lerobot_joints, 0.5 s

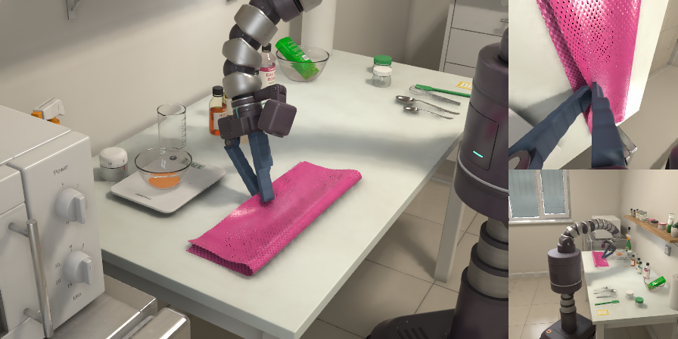R joints 30 28 -12 9 -147 -24 119, 635 29 774, -12 50 -86, -62 64 46, 2. Torso joints 214. Camera 955 1206 1495, -21 -85 -48, -97 23 3
{"j1.pos": 29.6, "j2.pos": 27.8, "j3.pos": -12.0, "j4.pos": 9.4, "j5.pos": -146.5, "j6.pos": -24.2, "j7.pos": 119.2, "grip.pos": 2, "t1.pos": 214.3}

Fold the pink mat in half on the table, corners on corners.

{"j1.pos": 29.2, "j2.pos": 28.2, "j3.pos": -11.8, "j4.pos": 8.9, "j5.pos": -147.1, "j6.pos": -24.5, "j7.pos": 120.0, "grip.pos": 0, "t1.pos": 214.2}
